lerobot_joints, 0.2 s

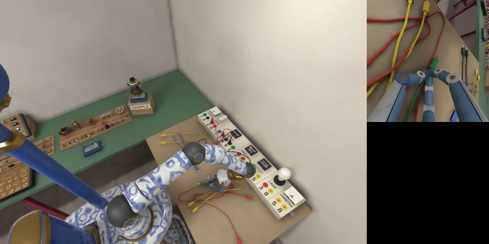R joints -11 77 -31 69 -134 -93 60, 465 38 14, -62 40 -68, 17 91 38, 0, tips 0 -5 145, 8 5 146, -6 7 147. Torso joints 586. Base. Camera 233 -305 1052, 24 60 -76, 88 -47 -10
{"j1.pos": -11.1, "j2.pos": 77.0, "j3.pos": -31.1, "j4.pos": 68.9, "j5.pos": -134.3, "j6.pos": -93.0, "j7.pos": 60.2, "grip.pos": 0, "thumb_x.pos": 0.0, "thumb_y.pos": -5.3, "thumb_z.pos": 145.3, "index_x.pos": 7.6, "index_y.pos": 4.5, "index_z.pos": 146.2, "middle_x.pos": -6.0, "middle_y.pos": 6.7, "middle_z.pos": 147.4, "t1.pos": 586.3, "forward.pos": 0.0, "left.pos": 0.0, "turn_left.pos": 0.0}

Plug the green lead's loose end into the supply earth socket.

{"j1.pos": -12.0, "j2.pos": 75.2, "j3.pos": -31.4, "j4.pos": 71.4, "j5.pos": -134.4, "j6.pos": -92.6, "j7.pos": 59.6, "grip.pos": 0, "thumb_x.pos": 0.0, "thumb_y.pos": -2.2, "thumb_z.pos": 144.2, "index_x.pos": 0.9, "index_y.pos": 0.6, "index_z.pos": 142.3, "middle_x.pos": 2.0, "middle_y.pos": -1.1, "middle_z.pos": 142.3, "t1.pos": 586.1, "forward.pos": 0.0, "left.pos": 0.1, "turn_left.pos": 0.0}
